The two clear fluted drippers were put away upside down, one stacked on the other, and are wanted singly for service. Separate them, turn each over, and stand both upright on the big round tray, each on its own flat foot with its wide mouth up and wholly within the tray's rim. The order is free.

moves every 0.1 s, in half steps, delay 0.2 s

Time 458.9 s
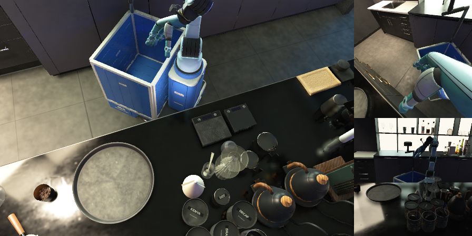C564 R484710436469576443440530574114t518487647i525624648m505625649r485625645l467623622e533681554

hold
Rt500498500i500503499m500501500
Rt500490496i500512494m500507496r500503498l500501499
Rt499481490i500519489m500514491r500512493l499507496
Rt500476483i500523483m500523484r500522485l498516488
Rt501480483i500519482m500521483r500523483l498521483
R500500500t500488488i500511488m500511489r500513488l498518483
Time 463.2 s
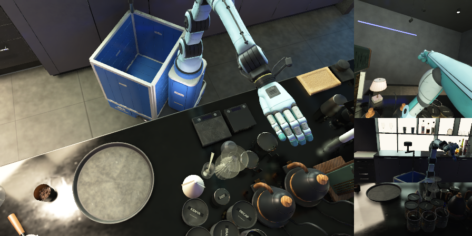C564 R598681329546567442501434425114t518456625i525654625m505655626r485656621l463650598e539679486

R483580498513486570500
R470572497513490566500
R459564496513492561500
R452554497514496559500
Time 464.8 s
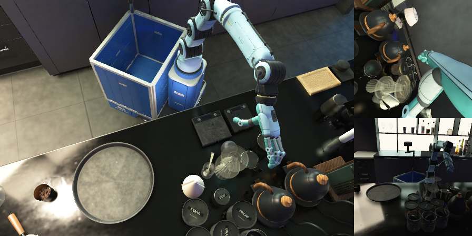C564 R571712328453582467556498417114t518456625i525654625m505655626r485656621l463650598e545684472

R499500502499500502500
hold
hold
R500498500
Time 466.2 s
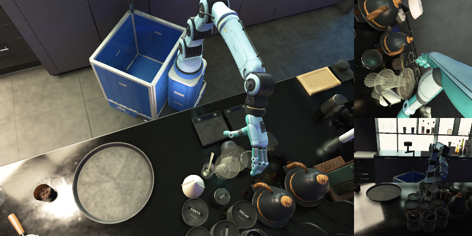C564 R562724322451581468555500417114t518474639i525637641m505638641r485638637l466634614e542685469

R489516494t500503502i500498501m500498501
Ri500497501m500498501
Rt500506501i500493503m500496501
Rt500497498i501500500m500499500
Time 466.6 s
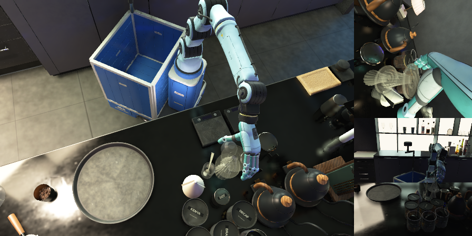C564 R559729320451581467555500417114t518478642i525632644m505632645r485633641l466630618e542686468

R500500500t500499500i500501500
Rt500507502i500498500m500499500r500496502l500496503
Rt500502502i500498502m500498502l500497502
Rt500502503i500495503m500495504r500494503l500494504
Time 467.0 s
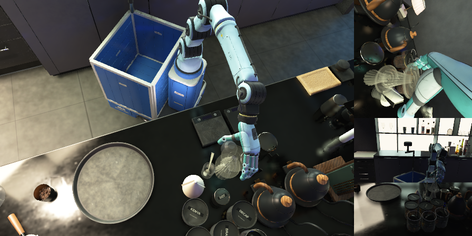C564 R559729320451581467555500417114t518479642i525630645m505630645r485632641l466629618e542686468

Rt500504503i500493503m500492503r500492502l500494504
Rt500509504i500490502m500490502r500490501l500494503
Rt500510503i500490501m500490501r500490500l500493504
Rt500510501i500490500m500490500r500490500
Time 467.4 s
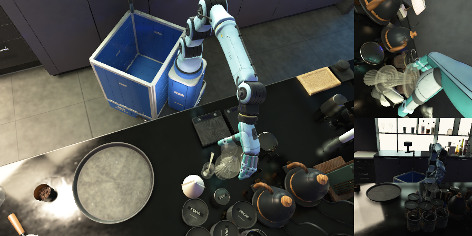C564 R559729320451581467555500417114t518485646i525622649m505623649r485623644l467621623e542686468

Rt500509501i500491500m500489500r500490500l500498501
Rt499503500i500501500m500489500r500490500l501497501
Ri500499500m500501500r500495500l501495502
Rt500507501i500495500m500502499l500494503
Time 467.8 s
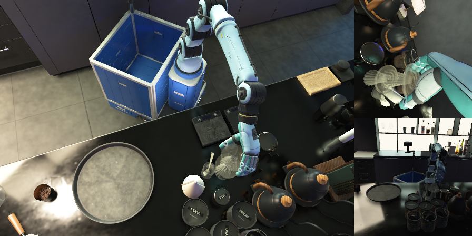C564 R559729320451581467555500417097t519496648i525611649m505610649r485609644l467615626e542686468

Rt500515502i500492501m500500499
R500494500t501516502i499492501m500497500
R500466500i499491501
R497432501501500498500t500513501i499489501m500495500r500499500l500501500
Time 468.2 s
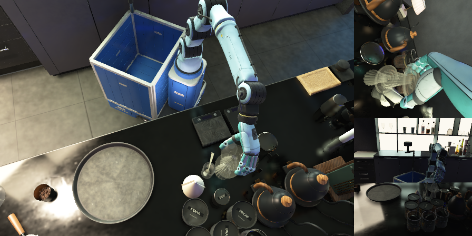C564 R559729320451581467555500417095t518499649i526612649m505611649r485606644l467608629e542686468

R491398500501506489500
R479384498502512479500
R444406495503518470500
R405440495503520465500
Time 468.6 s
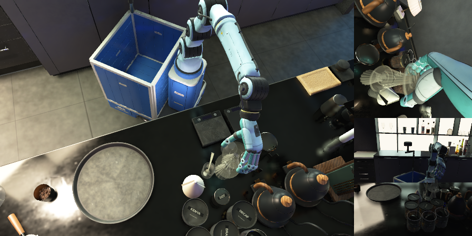C564 R558717320453583469554499416094t519500649i525612649m505610649r485605644l467608629e541686465

R376480495502522462500
R365504494502522462500
R362518495502522462500
R361522494504522463500
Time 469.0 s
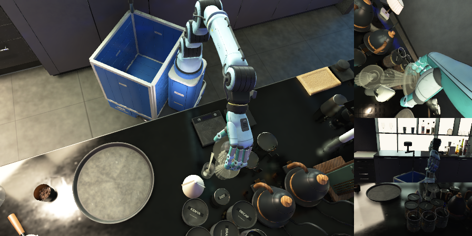C564 R542708319469592475542490410093t519500649i525612649m505610649r485605644l467608629e533687464

R360524496504522463500
R361524494504522463500
R361524494502522462500
R361524494502522462500
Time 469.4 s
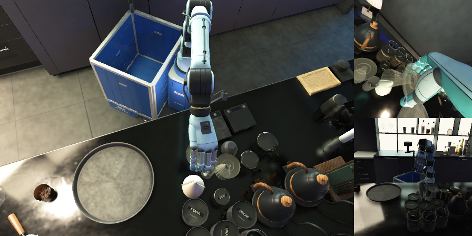C564 R518712318488597480526484405093t518500649i525612649m504610649r485605644l467608629e523688462

R360526496502522462500
R360526496504522463500
R360526496505522462500
R361528494505522462500
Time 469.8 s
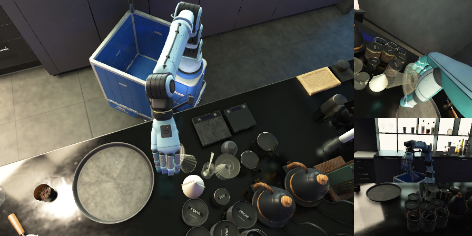C564 R494716317508598482509481402093t518500649i525612649m504610649r485605644l467608629e511691458

R361530496502522462500
R361534496502522462500
R363540497502522462500
R366548497504522463500
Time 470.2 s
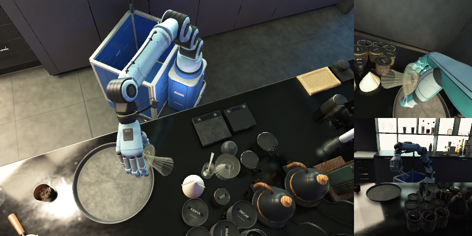C564 R470721316529594481492483402093t518500649i525612649m504610649r485605644l467608629e497699452

R372556498505522462500
R379568497505522462500
R395588496502522462500
R417606499502520462500
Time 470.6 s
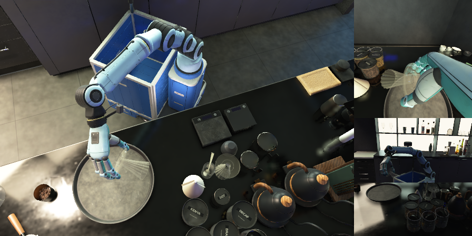C564 R448730316547585478475489404093t518500649i525612649m504610649r485605644l467608629e481709447

R441620500502518467500
R459626501502516474500
R477620501501510485500
R488604501
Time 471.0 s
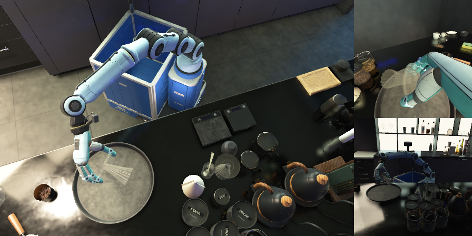C564 R434748315562574473462498407093t518500649i525612649m504610649r485605644l467608629e473716446

R496582500
R499558502
R499532502
hold
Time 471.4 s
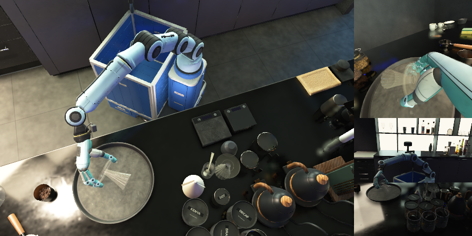C564 R432766315565571471459500409093t518500649i525612649m504610649r485605644l467608629e472718445

hold
hold
R502500501t501509501i499491501m501497500
Rt500503500i500497500m500499500
Rt500499500i500501500m500501500
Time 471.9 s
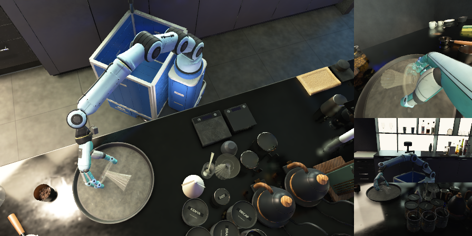C564 R432769315564571471459500409094t518500649i525612649m504610649r485605644l467608629e472718445

Rr500501500l500501500
Ri500501500m500501500r500502500l500502499
Rt500500501i500501500m500501500
Rt500498500i500503500m500503500r500504500l500504499
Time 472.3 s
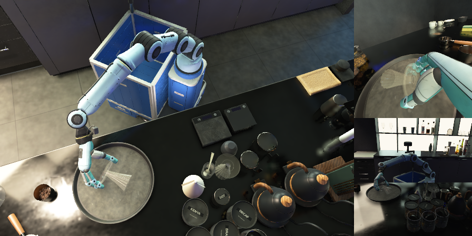C564 R432769315564571471459500409098t518497648i525614649m504612649r485606644l467608629e472718445

Rt500494499i500508500m500509500r500508500l499508497
Rt501489498m500511500r500514500l499512495
Rt500492499i500502501r500513500l499511495
Rt500497500i500502500
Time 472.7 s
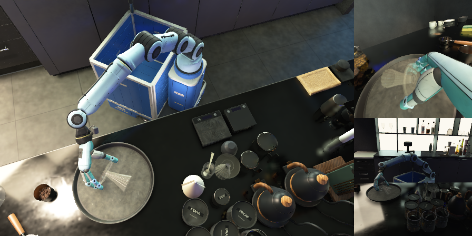C564 R432769315564571471459500409113t518490648i525622649m504621649r485616645l467616626e472718445

Rr500503500
hold
Rr500501500
hold
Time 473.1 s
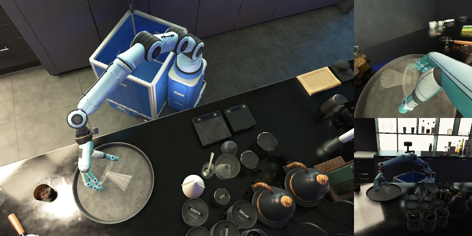C564 R432769315564571471459500409114t518488647i525624649m504624649r485624645l466622623e472718445

R501494498504500509500t500497499i500503499m500503499r500504499l500503498
R504490497509500521500t500492496i500507496m500507497r500507497l500506496
R509486496514500533500i500507496m501507496r500507496l500507496
R514484496518500539500i500504497
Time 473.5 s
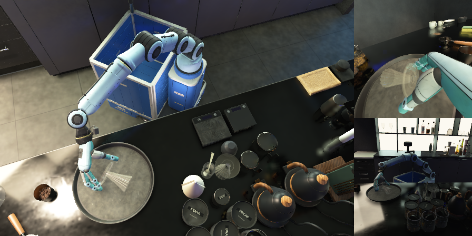C564 R432768315561575473459500409114t518484646i525627647m504627648r485628643l466626621e473717445

R517484493518500543500i500504497m500502499r500502499
R520486492519498544500i500504497
R522490489519498544500i500505497
R524490490519500544500i500505497
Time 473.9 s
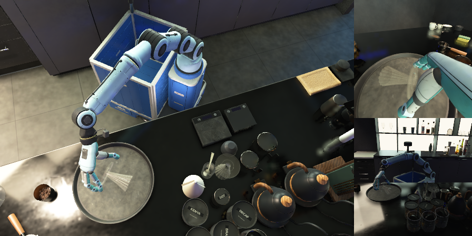C564 R434767314541590482459500409114t518480643i525627647m505632645r485633641l467628619e480713444

R524490488519500544500i500505497
R526494489519500544500i500505497
R527498487519498544500i500505497
R530498486519498544500
